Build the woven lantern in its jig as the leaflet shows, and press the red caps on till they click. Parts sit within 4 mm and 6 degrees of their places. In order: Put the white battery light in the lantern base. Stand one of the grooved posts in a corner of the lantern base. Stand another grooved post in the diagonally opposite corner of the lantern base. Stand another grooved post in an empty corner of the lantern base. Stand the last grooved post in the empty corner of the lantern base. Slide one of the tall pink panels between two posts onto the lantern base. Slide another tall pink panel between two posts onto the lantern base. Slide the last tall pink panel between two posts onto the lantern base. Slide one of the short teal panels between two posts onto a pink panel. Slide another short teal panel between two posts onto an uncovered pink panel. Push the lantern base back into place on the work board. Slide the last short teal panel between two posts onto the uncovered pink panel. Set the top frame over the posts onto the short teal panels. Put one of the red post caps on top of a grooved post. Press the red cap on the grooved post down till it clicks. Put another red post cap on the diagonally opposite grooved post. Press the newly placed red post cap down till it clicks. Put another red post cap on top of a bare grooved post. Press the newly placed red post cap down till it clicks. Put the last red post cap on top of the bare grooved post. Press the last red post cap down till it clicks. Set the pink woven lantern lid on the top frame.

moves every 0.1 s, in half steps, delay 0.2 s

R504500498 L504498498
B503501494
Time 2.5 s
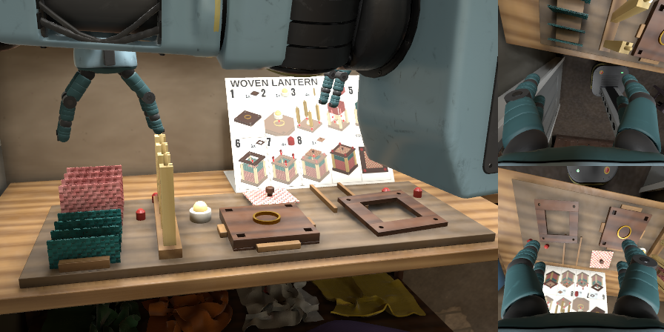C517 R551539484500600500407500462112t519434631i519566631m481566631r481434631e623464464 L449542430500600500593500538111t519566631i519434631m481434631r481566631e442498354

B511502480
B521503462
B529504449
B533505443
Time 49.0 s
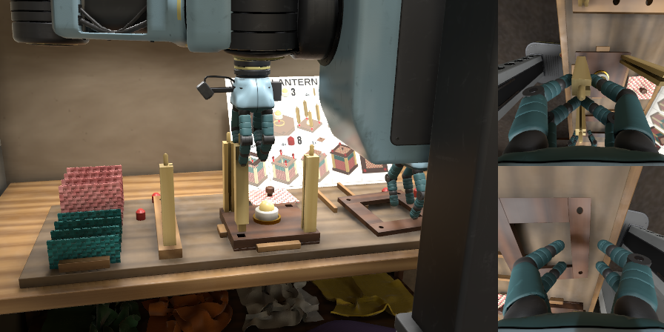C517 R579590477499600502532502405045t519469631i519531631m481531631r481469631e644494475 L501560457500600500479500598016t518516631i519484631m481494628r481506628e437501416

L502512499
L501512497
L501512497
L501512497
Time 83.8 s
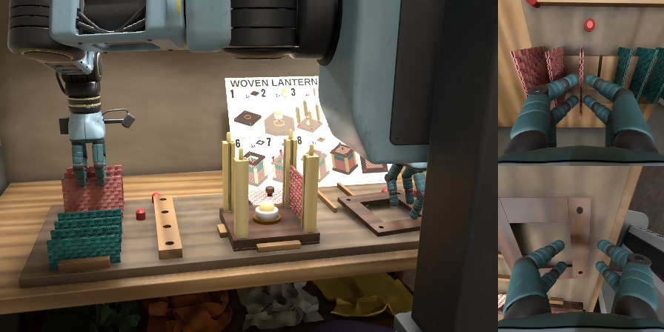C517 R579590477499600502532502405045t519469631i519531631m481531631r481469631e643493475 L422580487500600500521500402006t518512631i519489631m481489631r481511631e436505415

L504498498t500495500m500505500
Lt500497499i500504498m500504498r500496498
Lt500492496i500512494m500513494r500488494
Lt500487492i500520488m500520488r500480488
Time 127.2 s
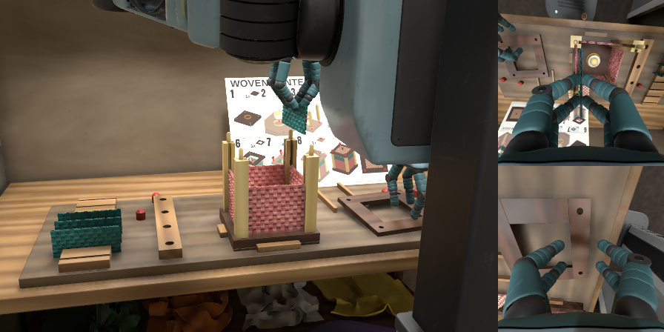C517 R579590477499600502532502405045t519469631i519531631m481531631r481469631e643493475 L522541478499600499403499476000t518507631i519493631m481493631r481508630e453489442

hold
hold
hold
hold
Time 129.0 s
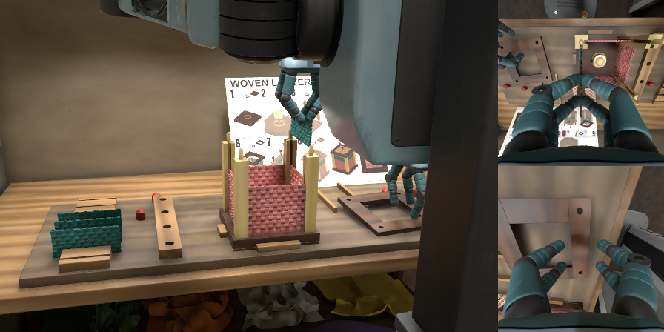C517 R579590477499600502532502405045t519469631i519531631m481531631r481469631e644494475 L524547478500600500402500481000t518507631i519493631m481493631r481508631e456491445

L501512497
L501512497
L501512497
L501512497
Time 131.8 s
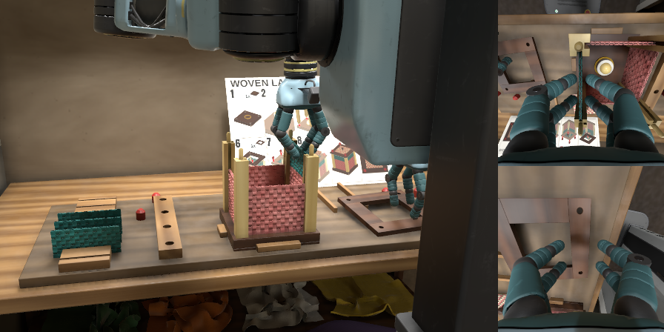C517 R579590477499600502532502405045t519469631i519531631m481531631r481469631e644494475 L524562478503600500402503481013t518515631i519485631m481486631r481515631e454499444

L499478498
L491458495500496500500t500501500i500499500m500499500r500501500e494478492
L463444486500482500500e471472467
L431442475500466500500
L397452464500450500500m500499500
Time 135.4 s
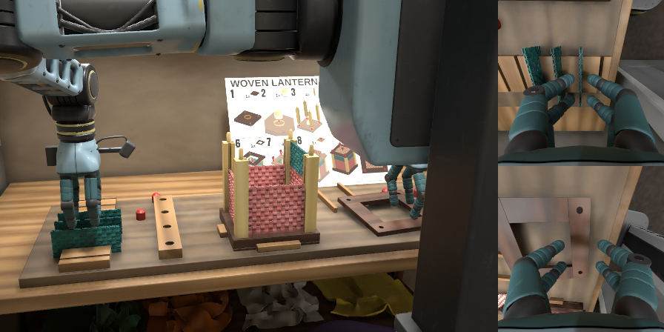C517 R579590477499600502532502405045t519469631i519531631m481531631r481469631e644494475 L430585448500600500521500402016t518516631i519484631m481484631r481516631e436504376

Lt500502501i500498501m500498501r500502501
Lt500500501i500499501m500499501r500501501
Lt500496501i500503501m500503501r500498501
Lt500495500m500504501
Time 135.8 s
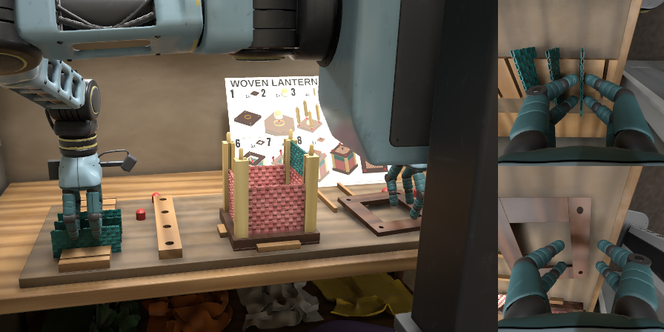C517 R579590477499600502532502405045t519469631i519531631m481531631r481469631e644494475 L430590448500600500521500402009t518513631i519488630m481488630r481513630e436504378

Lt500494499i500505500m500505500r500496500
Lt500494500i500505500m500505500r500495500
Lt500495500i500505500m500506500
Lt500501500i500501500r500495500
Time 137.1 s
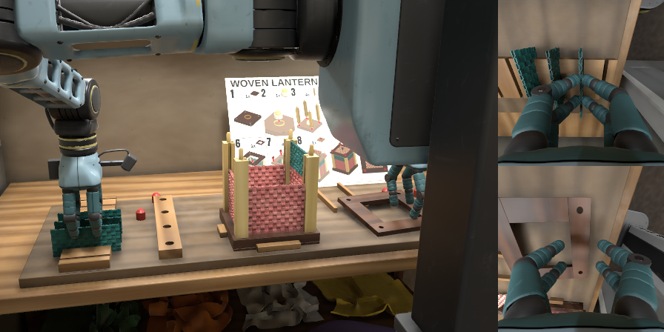C517 R579590477499600502532502405045t519469631i519531631m481531631r481469631e644494475 L430589448499600500521500402000t518507631i519493631m481493631r481508630e436504378

L583408545
L603408556
L615412561
L620416563499500498500
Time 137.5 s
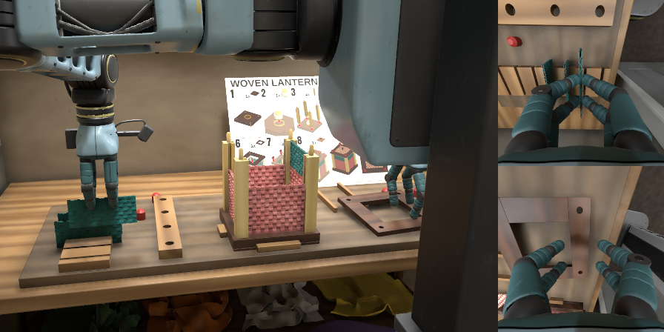C517 R579590477499600502532502405045t519469631i519531631m481531631r481469631e644494475 L439576453499600501521501402000t518507631i519493631m481493631r481508631e436504378

L620418563
L621418565501500497500
Re500498500 L623416564e504474613
L623416564e514462619
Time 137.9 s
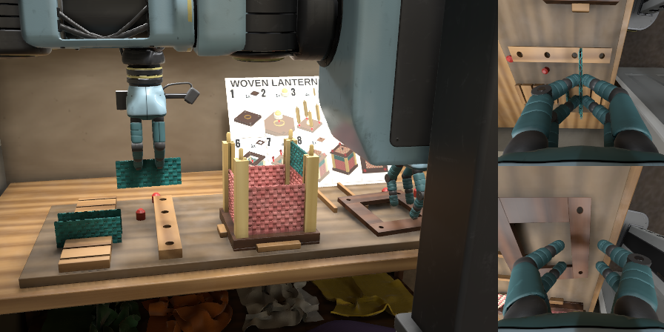C517 R579590477499600502532502405045t519469631i519531631m481531631r481469631e643494475 L458562464499600500521500402000t518507631i519493631m481493631r481508631e434503390

L616420560e522456618
L608426556e529458610
L601436550e533466599
L595448548e539470594
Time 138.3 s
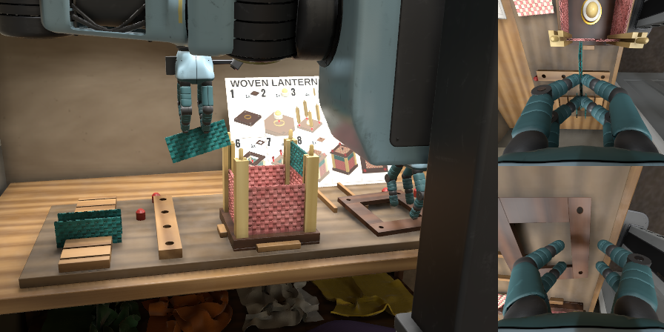C517 R579590477499600502532502405045t519469631i519531631m481531631r481469631e643493475 L477549475500600500521500402000t518507631i519492631m481496630r481505629e435498409

L598462549
L606474557
L599494551
L572518537
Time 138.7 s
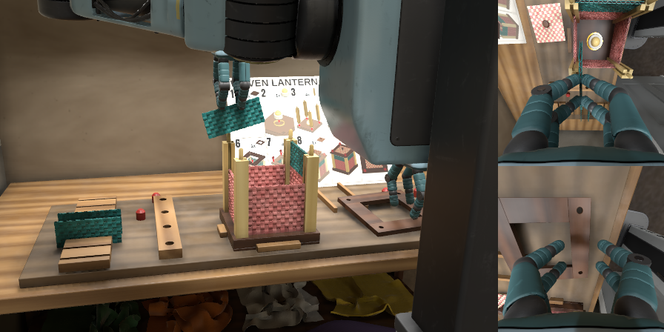C517 R579590477499600502532502405045t519469631i519531631m481531631r481469631e643493476 L493541484500600500521500402000t518507631i519492631m481496630r481506630e441492425

L542528520
hold
hold
L501502497
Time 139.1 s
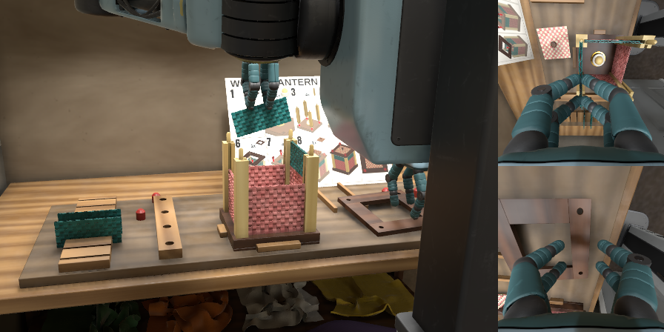C517 R579590477499600502532502405045t519469631i519531631m481531631r481469631e643493475 L505543490500600500521500402000t518507631i519492631m481496630r481506630e449491437

hold
hold
hold
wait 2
L501502497
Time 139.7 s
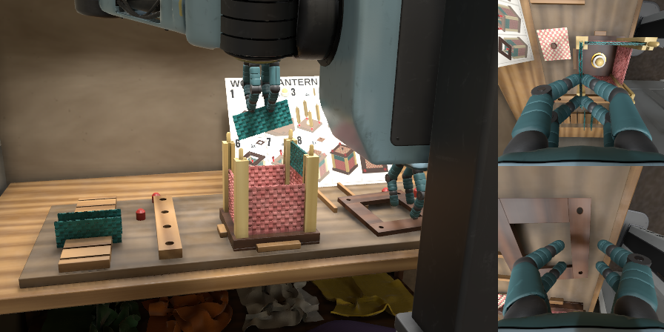C517 R579590477499600502532502405045t519469631i519531631m481531631r481469631e643493475 L505544490500600500521500402000t518507631i519492631m481496630r481506630e449492438

L504506498500502500500
L504508500
L504510500500504500500
L504510500
L506512499
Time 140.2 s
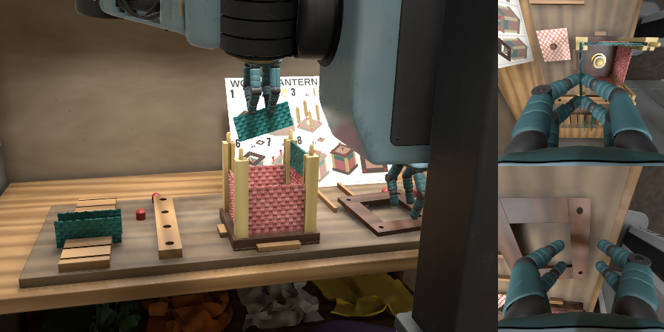C517 R579590477499600502532502405045t519469631i519531631m481531631r481469631e643493475 L506545491500600500520500402000t518507631i519492631m481496630r481506630e449492438

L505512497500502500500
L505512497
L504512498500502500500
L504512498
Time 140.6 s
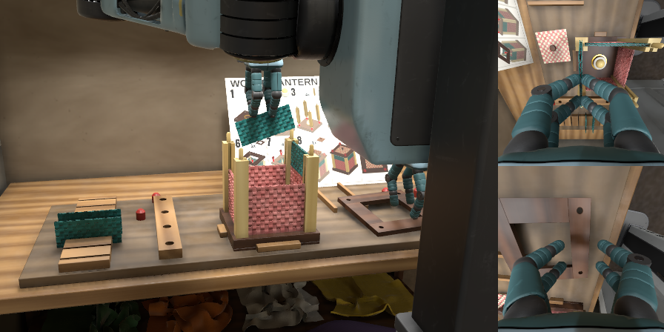C517 R579590477499600502532502405045t519469631i519531631m481531631r481469631e643493475 L506547491500600500519500402000t519507631i519492631m481495630r481506630e450493439

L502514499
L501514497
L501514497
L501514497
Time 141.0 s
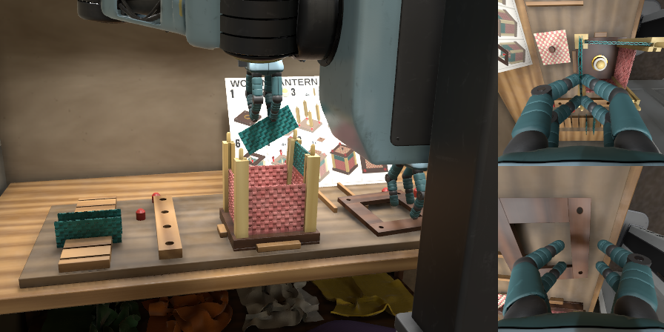C517 R579590477499600502532502405045t519469631i519531631m481531631r481469631e643493476 L507549491501600500519500402000t519507631i519492631m481495630r481506630e450493439

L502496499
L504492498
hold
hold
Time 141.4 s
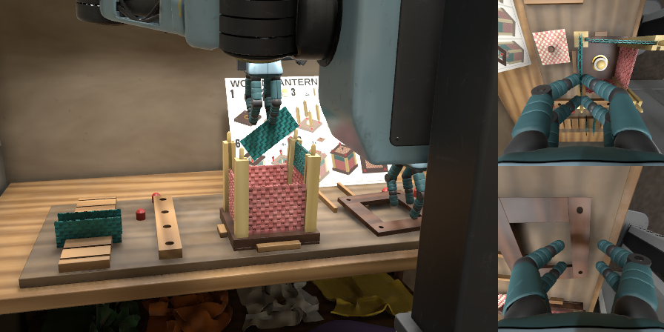C517 R579590477499600502532502405045t519469631i519531631m481531631r481469631e643493475 L506550491501600500519500402000t518507631i519492631m481495630r481506630e450494439

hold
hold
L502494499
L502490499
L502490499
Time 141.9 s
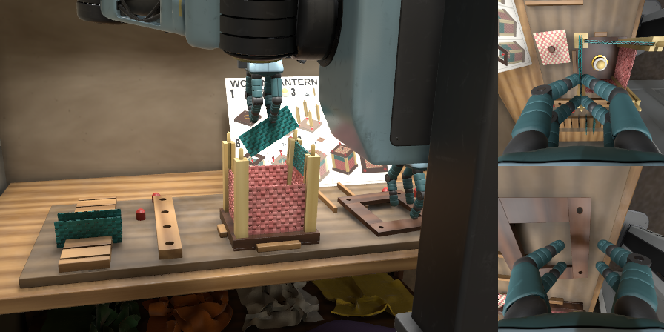C517 R579590477499600502532502405045t519469631i519531631m481531631r481469631e643493475 L507549491501600500518500402000t518507631i519492631m481495630r481506630e450494439

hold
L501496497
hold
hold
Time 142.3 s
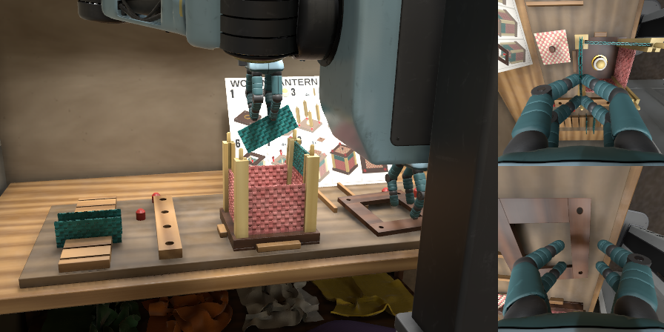C517 R579590477499600502532502405045t519469631i519531631m481531631r481469631e643493475 L507548491500600500518500402000t518507631i519492631m481495630r481506630e450493439

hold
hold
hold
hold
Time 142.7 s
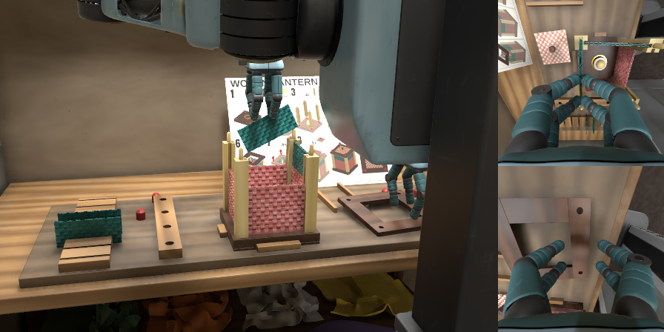C517 R579590477499600502532502405045t519469631i519531631m481531631r481469631e643493475 L507548491500600500518500402000t518507631i519492631m481495630r481506630e450493439

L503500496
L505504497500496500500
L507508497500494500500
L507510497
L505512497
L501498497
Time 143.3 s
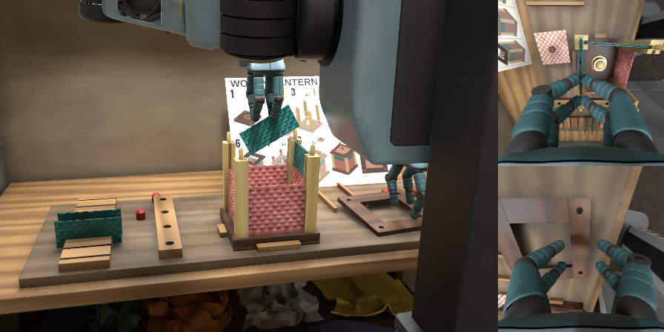C517 R579590477499600502532502405045t519469631i519531631m481531631r481469631e643493475 L507548491500600500521500402000t518507631i519492631m481495630r481506630e450494439

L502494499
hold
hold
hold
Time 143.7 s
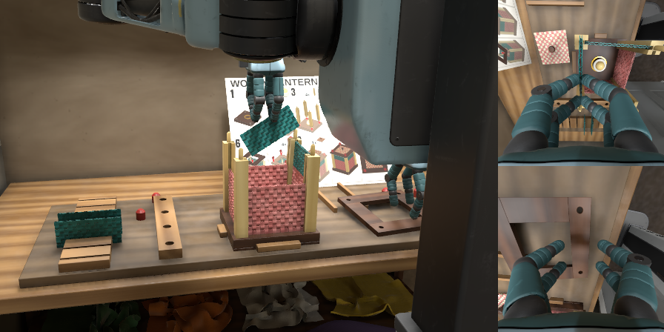C517 R579590477499600502532502405045t519469631i519531631m481531631r481469631e643493476 L507549491501600500521500402000t518507631i519492631m481495630r481506630e450494439

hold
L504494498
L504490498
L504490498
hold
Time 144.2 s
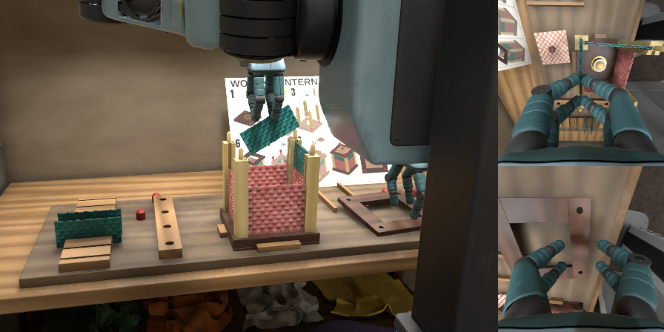C517 R579590477499600502532502405045t519469631i519531631m481531631r481469631e643493475 L507548491501600500521500402000t518507631i519492631m481495630r481506630e450494439

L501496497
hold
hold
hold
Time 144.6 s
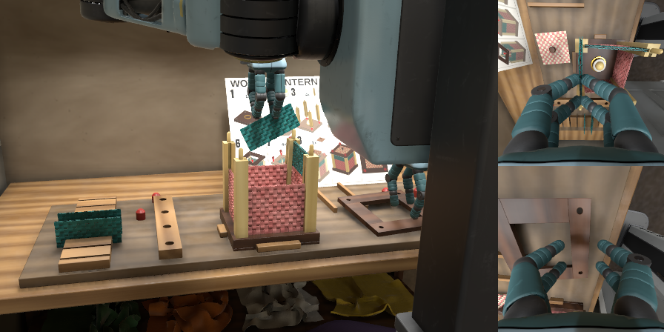C517 R579590477499600502532502405045t519469631i519531631m481531631r481469631e643493475 L508547491500600500521500402000t518507631i519492631m481495630r481506630e451493440

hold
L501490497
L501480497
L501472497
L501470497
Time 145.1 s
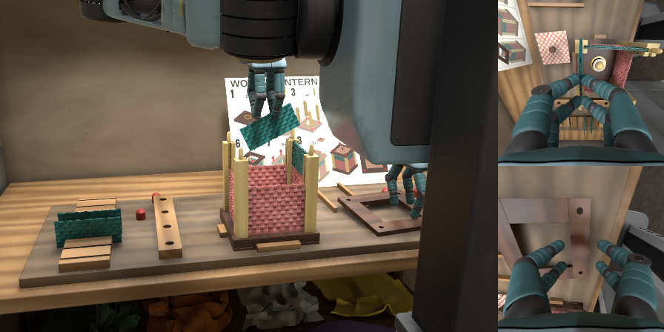C517 R579590477499600502532502405045t519469631i519531631m481531631r481469631e643493475 L508547491500600500521500402000t518507631i519492631m481495630r481506630e451493440

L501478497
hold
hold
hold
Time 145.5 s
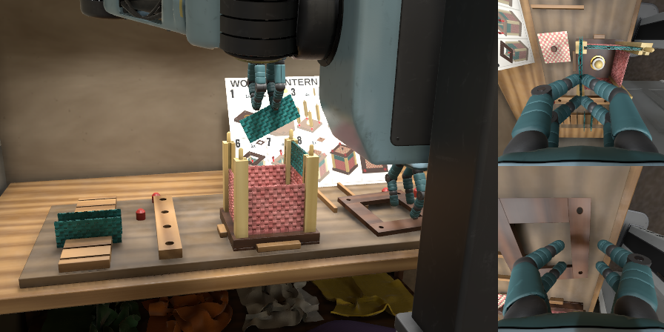C517 R579590477499600502532502405045t519469631i519531631m481531631r481469631e643493475 L508542491500600500521500402000t518507631i519492631m481495630r481506630e451492439

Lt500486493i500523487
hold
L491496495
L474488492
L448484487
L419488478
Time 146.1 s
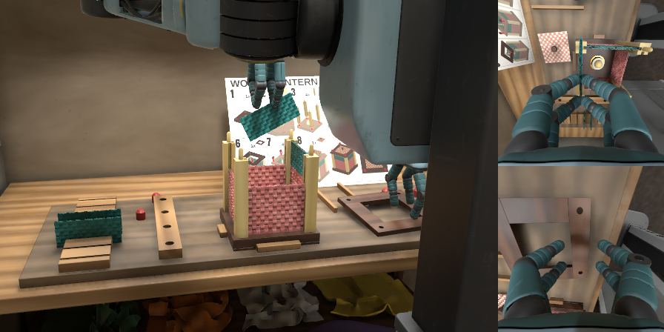C517 R579590477499600502532502405045t519469631i519531631m481531631r481469631e643493475 L507542491500600500521500402000t518507631i519492631m481495630r481506630e451492439

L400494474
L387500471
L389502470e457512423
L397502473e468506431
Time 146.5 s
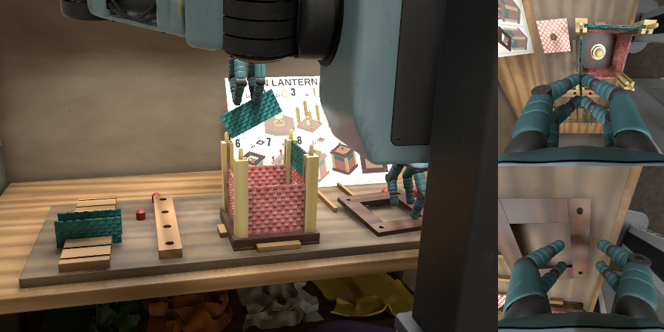C517 R579590477499600502532502405045t519469631i519531631m481531631r481469631e644493475 L496540488501600500521500402000t518507631i519492631m481495630r481506630e444493431

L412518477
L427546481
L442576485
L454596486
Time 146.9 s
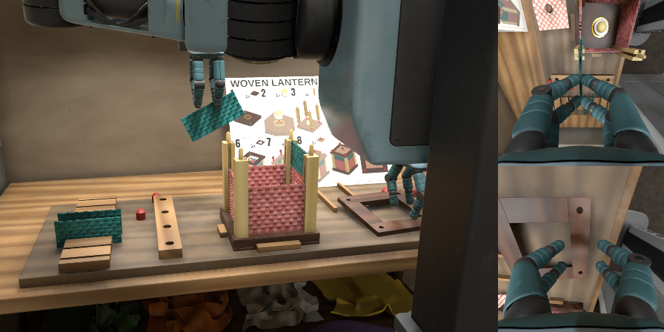C517 R579590477499600502532502405045t519469631i519531631m481531631r481469631e644493475 L478541484501600500521500402000t518507631i519492631m481495630r481506630e438495419

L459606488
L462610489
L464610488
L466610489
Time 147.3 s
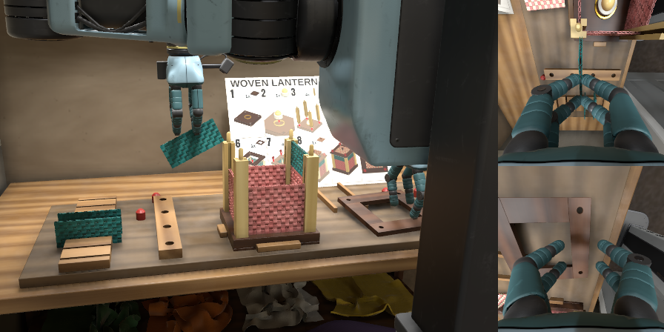C517 R579590477499600502532502405045t519469631i519531631m481531631r481469631e644494475 L469555482501600500521500402000t518507631i519492631m481495630r481506630e436499413

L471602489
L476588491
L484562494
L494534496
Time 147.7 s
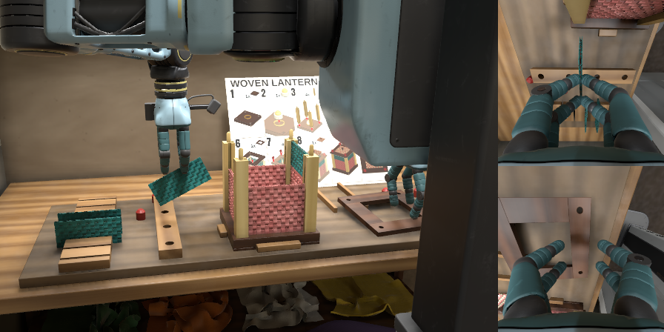C517 R579590477499600502532502405045t519469631i519531631m481531631r481469631e644494475 L463574480501600500521500402000t518507631i519492631m481495630r481506630e435504411

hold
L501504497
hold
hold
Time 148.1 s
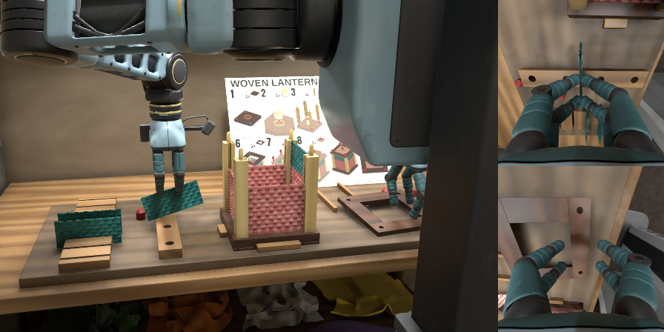C517 R579590477499600502532502405045t519469631i519531631m481531631r481469631e644493475 L461582480500600500521500402000t518507631i519492631m481495630r481506630e435506411

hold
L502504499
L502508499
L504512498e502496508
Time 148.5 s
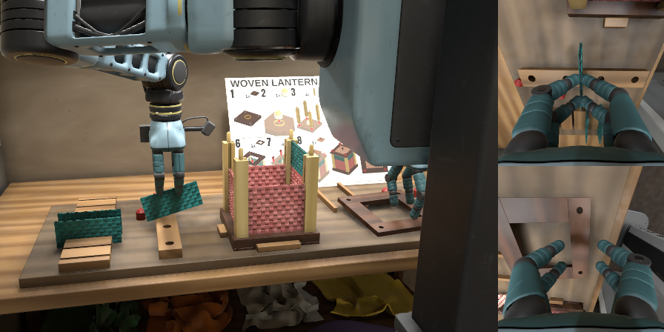C517 R579590477499600502532502405045t519469631i519531631m481531631r481469631e644494475 L461582480500600500521500402000t518507631i519492631m481496630r481505629e435506411

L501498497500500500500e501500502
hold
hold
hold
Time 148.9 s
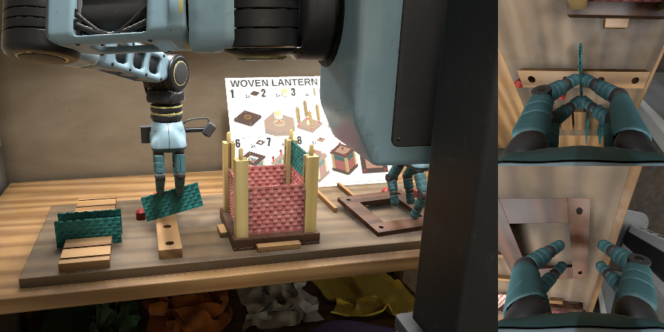C517 R579590477499600502532503405045t519469631i519531631m481531631r481469631e643493475 L461582480499600500521500402000t518507631i519492631m481497629r481505629e435505411

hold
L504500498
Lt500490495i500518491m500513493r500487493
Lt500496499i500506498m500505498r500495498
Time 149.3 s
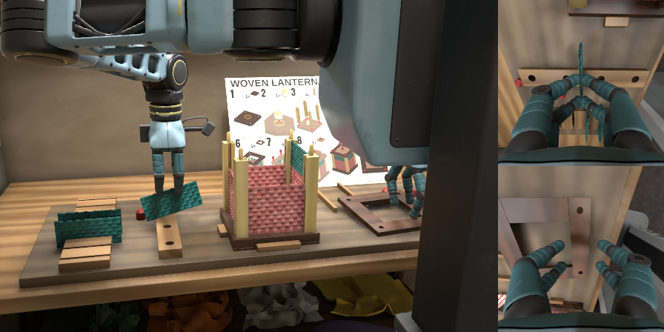C517 R579590477499600502532502405045t519469631i519531631m481531631r481469631e644494475 L461582480500600500521500402000t518507631i519492631m481497629r481505629e435506411

Lt500501500i500499500m500499500r500501500
Lt500503500i500497500m500497500r500503500
Lt500505500i500495500m500495500r500505500
Lt500508500i500493499m500490501r500509501
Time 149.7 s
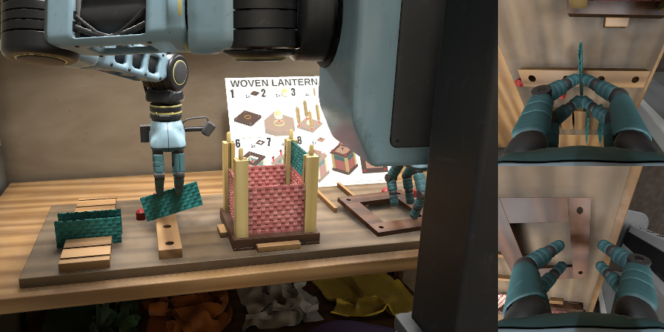C517 R579590477499600502532502405045t519469631i519531631m481531631r481469631e644494475 L461582480500600500521500402000t518508631i519491632m481496630r481506630e435506411

Lt500506500i500495500m500489502
Lm500493502
Li500499500m500496501r500503501
hold
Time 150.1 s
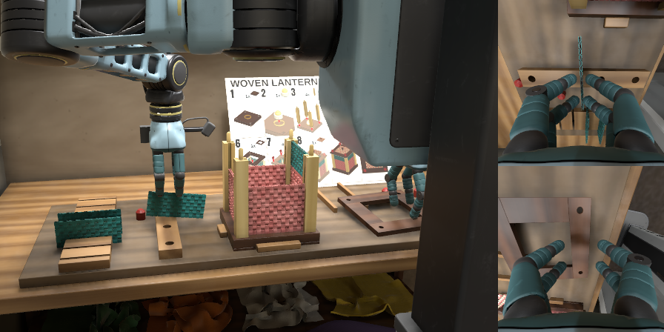C517 R579590477499600502532502405045t519469631i519531631m481531631r481469631e644494475 L461582480500600500521500402013t518515631i519485631m481488630r481512630e435506411

hold
hold
L499502498
L495506498
L492510497
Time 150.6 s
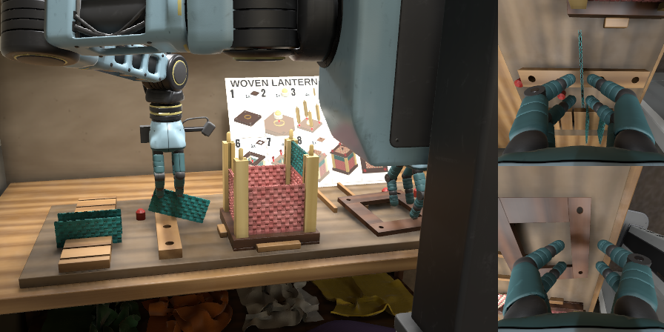C517 R579590477499600502532502405045t519469631i519531631m481531631r481469631e644494475 L461582480500600500521500402015t518516631i519485631m481485631r481515631e435506411

L489512496
L489512496
L489512496
hold
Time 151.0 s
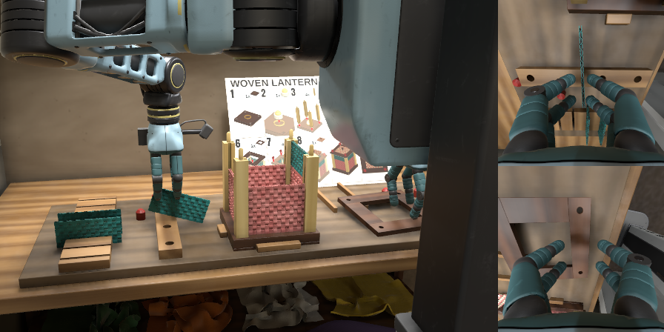C517 R579590477499600502532502405045t519469631i519531631m481531631r481469631e644494475 L460584480500600500521500402015t518516631i519484631m481485631r481515631e435506411

hold
hold
Lt500495500i500505500m500505500r500495500
hold
